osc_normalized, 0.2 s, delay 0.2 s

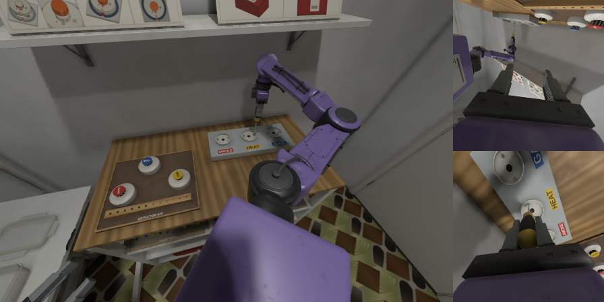R 239 -705 211, 0 0 -100, -35 94 0, 30. L 396 81 194, 0 -100 -6, 100 0 -1, 60. Base. Head -62 49. Camera 86 -70 646, 30 -58 -76, -89 -46 0

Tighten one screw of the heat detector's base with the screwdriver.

[-0.001, -0.002, -0.004, 0.002, -0.003, 0.644, 0.56, 0.000, 0.000, 0.000, 0.000, 0.000, 0.000, -0.28, 0.000, 0.000, 0.000, 0.000, 0.000]
